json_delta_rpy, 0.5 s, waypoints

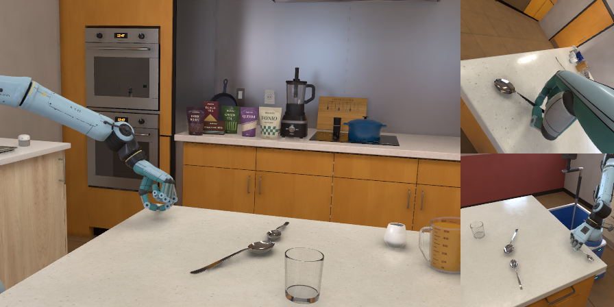R 539 -431 21, -22 -8 -97, 35 -94 0, 0, tips 21 45 128, 22 65 129, 8 53 79, -12 50 70, -25 48 64. Camera -852 -1038 462, 95 26 -17, 27 -96 3

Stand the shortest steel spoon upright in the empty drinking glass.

{"arm": {"position": {"x": 17.9, "y": 3.4, "z": 79.2}, "rotation": {"roll": -13.1, "pitch": 31.1, "yaw": -3.8}, "thumb": {"thumb_x": 0.5, "thumb_y": 2.8, "thumb_z": -1.3}, "index": {"index_x": 0.3, "index_y": -1.8, "index_z": -1.2}, "middle": {"middle_x": 0.0, "middle_y": 0.1, "middle_z": 0.1}, "ring": {"ring_x": -0.2, "ring_y": 0.3, "ring_z": -0.1}, "little": {"little_x": 0.5, "little_y": 0.0, "little_z": -0.1}}}
